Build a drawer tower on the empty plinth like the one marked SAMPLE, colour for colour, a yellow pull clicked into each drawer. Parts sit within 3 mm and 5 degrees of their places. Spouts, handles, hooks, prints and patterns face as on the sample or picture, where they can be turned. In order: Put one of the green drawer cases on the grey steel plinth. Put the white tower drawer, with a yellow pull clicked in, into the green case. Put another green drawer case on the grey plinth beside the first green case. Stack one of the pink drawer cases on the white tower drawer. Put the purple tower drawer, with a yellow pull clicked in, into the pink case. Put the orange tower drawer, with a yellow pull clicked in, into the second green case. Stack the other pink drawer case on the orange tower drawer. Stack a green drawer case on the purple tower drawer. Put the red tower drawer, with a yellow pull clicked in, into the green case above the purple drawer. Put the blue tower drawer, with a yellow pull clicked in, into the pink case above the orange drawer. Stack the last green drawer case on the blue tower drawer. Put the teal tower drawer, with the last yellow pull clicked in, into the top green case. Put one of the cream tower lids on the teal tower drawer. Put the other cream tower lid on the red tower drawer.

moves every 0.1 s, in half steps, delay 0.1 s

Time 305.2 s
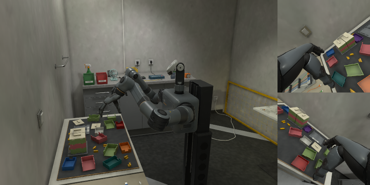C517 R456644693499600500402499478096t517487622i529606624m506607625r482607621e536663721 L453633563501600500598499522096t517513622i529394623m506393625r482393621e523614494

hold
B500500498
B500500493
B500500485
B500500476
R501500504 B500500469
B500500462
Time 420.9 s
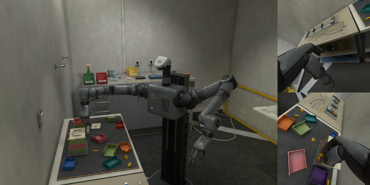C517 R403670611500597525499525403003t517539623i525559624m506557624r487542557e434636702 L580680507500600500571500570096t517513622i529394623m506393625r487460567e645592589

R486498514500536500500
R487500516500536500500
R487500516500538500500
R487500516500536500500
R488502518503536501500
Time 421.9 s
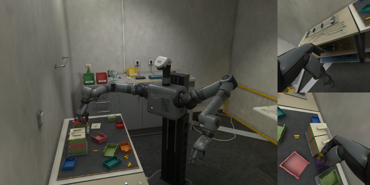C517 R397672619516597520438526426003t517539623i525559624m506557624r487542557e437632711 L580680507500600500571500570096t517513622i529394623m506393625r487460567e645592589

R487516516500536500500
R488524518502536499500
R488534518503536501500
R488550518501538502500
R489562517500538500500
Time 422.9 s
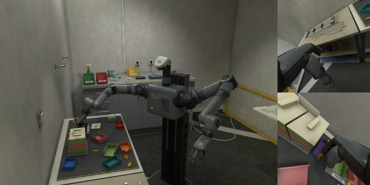C517 R391695627526596506406526478003t517539623i525559624m506557624r487542557e438637714 L580680507500600500571500570096t517513622i529394623m506393625r487460567e645592589

R498530505500510500500
R499516503
hold
hold
hold
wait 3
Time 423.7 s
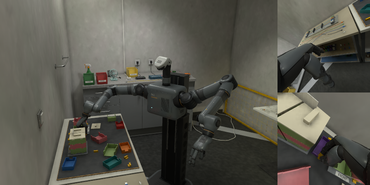C517 R390700628526596504405526484003t517539623i525559625m506557624r486543557e439640714 L580680507500600500571500570096t517513622i529394623m506393625r487460567e645592589

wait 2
R503504497499492503500
R505506496496486506500
R506508498493484505500
R506506498493484505500
R504506499
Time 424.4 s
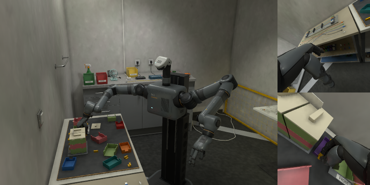C517 R391701627523597504406523474003t517539623i525559625m506557624r486543557e439640716 L580680507500600500571500570096t517513622i529394623m506393625r487460567e645592589

R498506501498496501500
R496506500e500498500
R498506501e500498500
R498506501t504529486i499483493e500498500
R498506501
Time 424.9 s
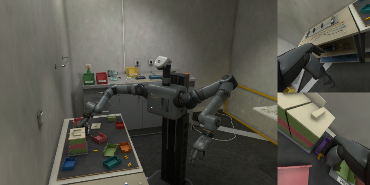C517 R391703627522598503407522470003t517539623i525559625m506557624r486543557e440639717 L580680507500600500571500570096t517513622i529394623m506393625r487460567e645592589

R500506500
R502508499
hold
R500502500
hold
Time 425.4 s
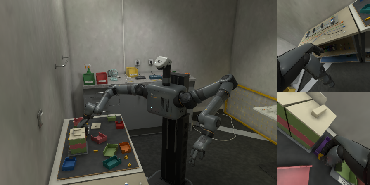C517 R391705627522598503407521470003t517539623i525559624m506557624r486543557e440640717 L580680507500600500571500570096t517513622i529394623m506393625r487460567e645592589

hold
R500504500
R500510500
R500512500
R500512500
R500512500
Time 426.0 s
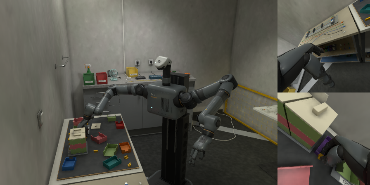C517 R391706627521598503407521470003t517539623i525559624m506556624r486543557e440640717 L580680507500600500571500570096t517513622i529394623m506393625r487460567e645592589

R500514500
hold
hold
hold
R501498502
R501480502
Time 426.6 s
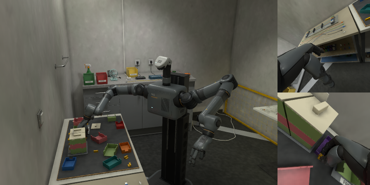C517 R391707627521598503407521470003t517538623i525558624m506556623r486543557e440641716 L580680507500600500571500570096t517513622i529394623m506393625r487460567e645592589

R500454504
R498432511
R493420533498498501500
R490422557
R489432577496498500500
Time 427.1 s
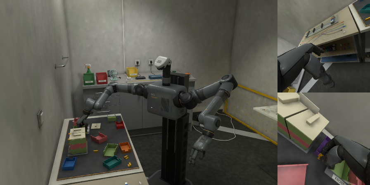C517 R390694630521598503407521470003t517538623i525558624m506556624r486543557e441632720 L580680507500600500571500570096t517513622i529394623m506393625r487460567e645592589

R487440589496498500500
R488448595496498500500e574328497
R486454598494498500500
R482466603494498500500
R482484602496498500500
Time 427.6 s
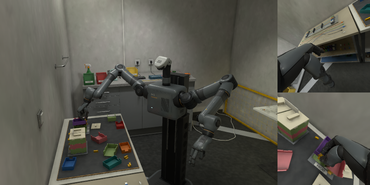C517 R387679654521598499408519467003t517538623i525558624m506556624r486543557e457593724 L580680507500600500571500570096t517513622i529394623m506393625r487460567e645592589

R483500590496500500500
R488508573496500501500
R493510554498498501500
R496510534
R498508516
